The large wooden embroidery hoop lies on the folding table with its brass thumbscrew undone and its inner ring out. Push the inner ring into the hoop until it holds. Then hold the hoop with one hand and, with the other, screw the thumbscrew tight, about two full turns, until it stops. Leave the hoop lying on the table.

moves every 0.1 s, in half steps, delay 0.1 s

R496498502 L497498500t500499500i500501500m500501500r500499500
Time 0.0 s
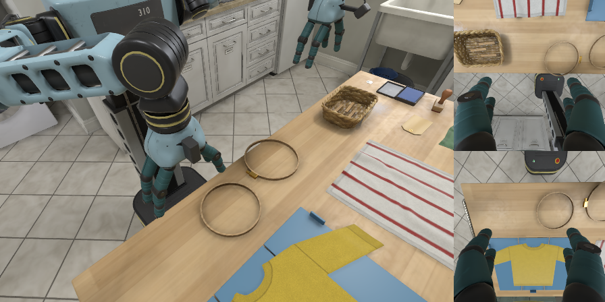C546 R476586314500600500574500567112t519434631i519566631m481566631r481434631e401542331 L555573406500600500426500433112t519566631i519434631m481434631r481566631e532530479

R486500503 Lt500488500i500512500m500512500r500488500
R469500504
R444500505 Lt500489500i500511500m500511500r500489500
R421498506 L496498502t500489500i500511500m500511500r500489500
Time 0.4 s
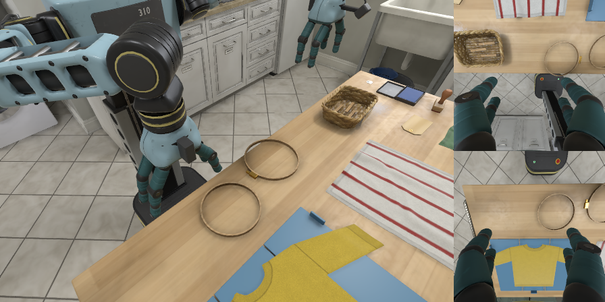C546 R472586314500600500574500567112t519434631i519566631m481566631r481434631e397542329 L555573406499600500426500433093t519554631i519445631m481445631r481555631e532530479

R401498509 Lt500489500i500511500m500511500r500489500
R390498510 Lt500489500i500511500m500511500r500489500
R391498511 Lt500489500i500511500m500511500r500489500
R401498509 Lt500489500i500511500m500511500r500489500
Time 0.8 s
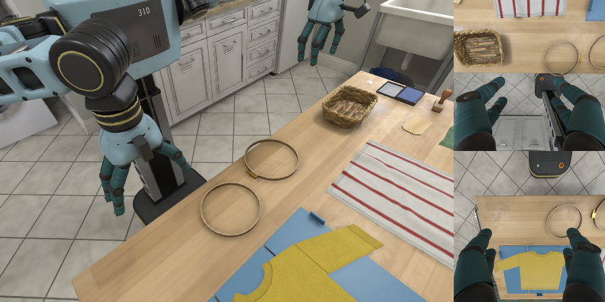C546 R454586316501600499574500567112t519434631i519566631m481566631r481434631e379544327 L555573406500600500426500433067t519541631i519457631m481457631r481543631e532530479

R422498507 Lt500489500i500511500m500511500r500489500
R442500506 Lt500488500i500511500m500511500r500489500
R465500505 Lt500488500i500512500m500512500r500488500
R482500505 Lt500489500i500512500m500512500r500488500
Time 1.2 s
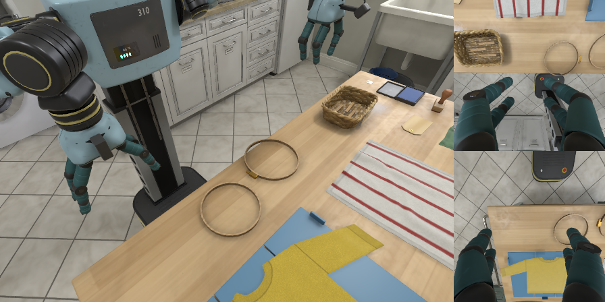C546 R443586316501600500574500567112t519434631i519566631m481566631r481434631e369545328 L555573406500600500426500433040t519526632i519470632m481470632r481530632e532530478

Lt500494499i500508499m500508499r500492499
Lt500496499i500506499m500506499r500494499
Lt500497499i500505499m500505499r500496499
Lt500492498i500511497m500511497r500489497
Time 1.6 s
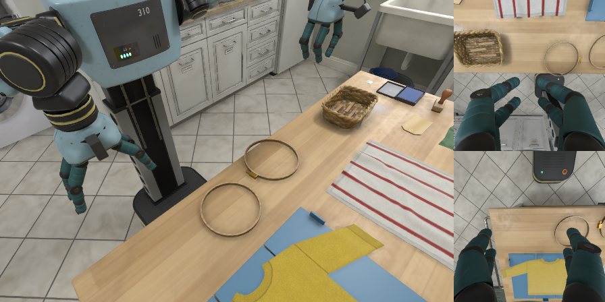C546 R443586317500600500574500567112t519434631i519566631m481566631r481434631e368545328 L555573406500600500426500433024t519519631i519479631m481479631r481521631e532530478

Lt500497500i500505499m500505499r500495499
Lt500493498i500512496m500512496r500488496
R496498502 L496498504t500505502i500496502m500496502r500503502
Lt500505501i500495502m500495502
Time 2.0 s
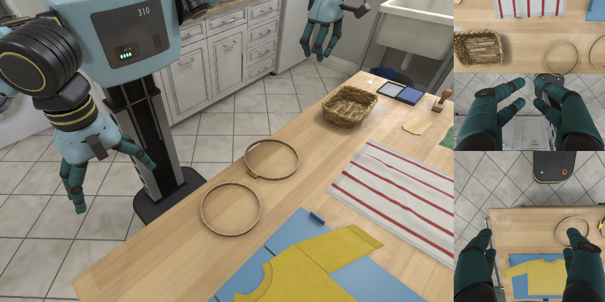C546 R443586317500600500574500567112t519434631i519566631m481566631r481434631e368545328 L554573406500600500426500433009t519513630i519488629m481488629r481512629e532530479

hold
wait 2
Lr500501500
L499500499
L500506492497504497500
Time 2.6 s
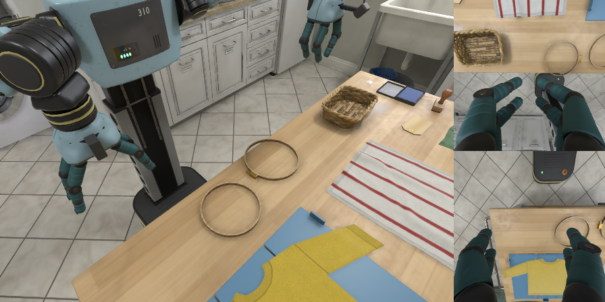C546 R442586317500600500574500567112t519434631i519566631m481566631r481434631e368545328 L554572406500600500426500433022t519519631i519481631m481481631r481519631e532530479

L503516476496510493500
L504532455492518488500
L506546432487526482500e509522464
L502560409482534478500e510530457
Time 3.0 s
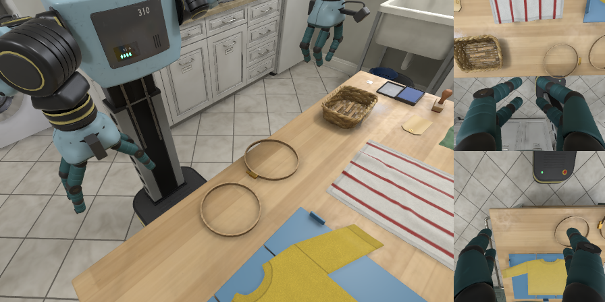C546 R442586317500600500574500567112t519434631i519566631m481566631r481434631e368545328 L555576401504600497422501438022t519519631i519481631m481481631r481519631e533531475

L496572387475544474500e512544449
L484584365469556471500e512556440
L463592346464566469500e509564435
L436598328456576468500e505578433
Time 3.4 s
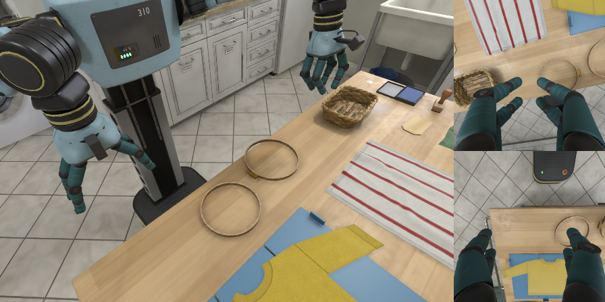C546 R442586317500600500574500567112t519434631i519566631m481566631r481434631e368545328 L554591377517596478407508465022t519519631i519481631m481481631r481519631e534540465

L402598318448586468500e500598432
Re503494500 L365590311435596467500e492614435
L333564312422604460500e482624440
L320520324405608447500e476620453
